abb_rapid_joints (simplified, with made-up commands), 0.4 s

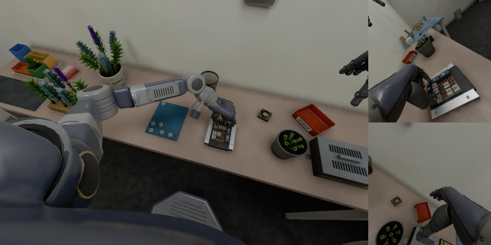R joints 59 81 -52 97 65 -96 25, 514 -313 1165, 0 0 -100, 100 0 0, 96, tips 15 -12 123, 21 106 124, 4 106 125, -13 107 122, -28 104 102. L joints 29 61 -88 79 94 -51 -49, 464 -37 901, 1 -16 -99, -4 99 -16, 20, tips 16 -24 123, 15 -75 125, 6 -43 74, -10 -40 66, -21 -39 60. Torso joints 623. Base. Head 17 59. Camera 93 21 1469, 50 15 -85, 30 -95 0
T_ROB_R: MoveAbsJ [59.2,80.5,-51.8,97.3,64.7,-96.0,25.1], v10, fine, tool0;
T_ROB_R: g_MoveTo 96.0;
T_ROB_R: Set_thumb [14.9,-12.0,123.1];
T_ROB_R: Set_index [21.1,105.6,124.2];
T_ROB_R: Set_middle [3.9,106.3,125.3];
T_ROB_R: Set_ring [-12.6,106.7,121.6];
T_ROB_R: Set_little [-28.2,104.4,102.2];
T_ROB_L: MoveAbsJ [28.5,60.9,-88.4,79.3,94.1,-51.5,-49.4], v10, fine, tool0;
T_ROB_L: g_MoveTo 20.0;
T_ROB_L: Set_thumb [16.1,-24.4,122.9];
T_ROB_L: Set_index [15.4,-75.4,125.1];
T_ROB_L: Set_middle [5.8,-43.5,73.8];
T_ROB_L: Set_ring [-9.7,-39.9,65.7];
T_ROB_L: Set_little [-21.3,-39.2,59.7];
Set_torso [622.9];
Set_base [0.0,0.0,0.0];
Set_head [17.3,58.8];

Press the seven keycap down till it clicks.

T_ROB_R: MoveAbsJ [59.4,80.8,-51.4,97.8,65.1,-96.5,25.4], v20, fine, tool0;
T_ROB_L: MoveAbsJ [32.7,63.3,-89.5,85.2,94.6,-52.3,-46.1], v60, fine, tool0;
T_ROB_L: g_MoveTo 15.9;
T_ROB_L: Set_thumb [15.0,-26.3,124.2];
T_ROB_L: Set_index [15.1,-67.6,125.3];
T_ROB_L: Set_middle [5.8,-43.4,71.2];
T_ROB_L: Set_ring [-9.7,-40.4,63.2];
T_ROB_L: Set_little [-21.4,-39.2,57.2];
Set_torso [621.7];
Set_base [0.1,-0.1,0.0];
Set_head [17.3,58.7];
